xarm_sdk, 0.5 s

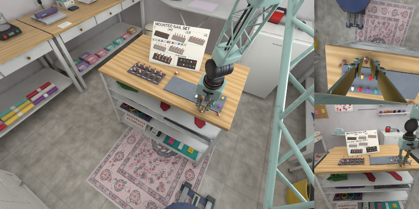R 638 282 46, 12 0 -99, 0 100 0, 30. Camera 44 248 777, 52 31 -80, 51 -86 0
arm.set_servo_cartesian([638.5, 281.8, 45.7, -179.9, 6.9, -179.8])
arm.set_gripper_position(144)

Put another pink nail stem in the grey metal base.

arm.set_servo_cartesian([638.4, 281.8, 43.3, -180.0, 7.1, -179.8])
arm.set_gripper_position(0)
